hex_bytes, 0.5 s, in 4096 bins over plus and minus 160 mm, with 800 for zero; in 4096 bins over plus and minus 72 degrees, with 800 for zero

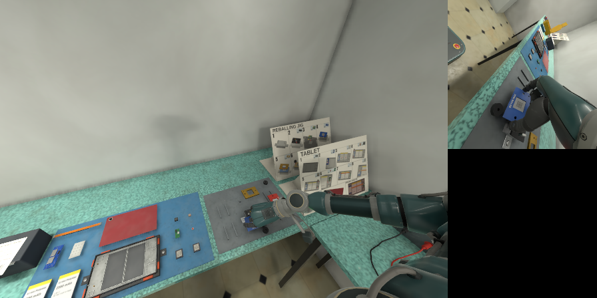R 129 615 320, -15 91 39, -95 -1 -32, 51, tips 15 2 125, 15 91 127, 6 45 63, -10 42 56, -22 41 51. Base. Camera 651, 0 60 80, 100 0 0

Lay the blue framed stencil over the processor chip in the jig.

6B47BA7717FE8ED7F5A0A800800800800800800800800800800800800800800800800800800
